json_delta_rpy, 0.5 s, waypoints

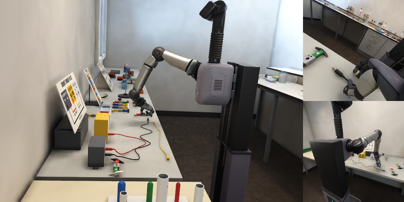R 354 -363 48, 1 -41 -91, -100 0 -1, 13, tips 14 22 91, 14 58 91, 5 37 62, -8 34 56. Base. Camera 522 1433 568, -10 -97 -23, -99 9 6

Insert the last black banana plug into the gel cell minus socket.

{"arm": {"position": {"x": -12.8, "y": -34.2, "z": -45.9}, "rotation": {"roll": -0.8, "pitch": 0.8, "yaw": -5.1}, "thumb": {"thumb_x": 0.5, "thumb_y": -0.4, "thumb_z": -0.3}, "index": {"index_x": -0.5, "index_y": -0.2, "index_z": -0.1}, "middle": {"middle_x": 0.0, "middle_y": 0.0, "middle_z": 0.1}, "ring": {"ring_x": 0.0, "ring_y": 0.7, "ring_z": 0.0}}, "base": {"forward": -0.1, "left": 0.2, "turn_left": 0.0}}
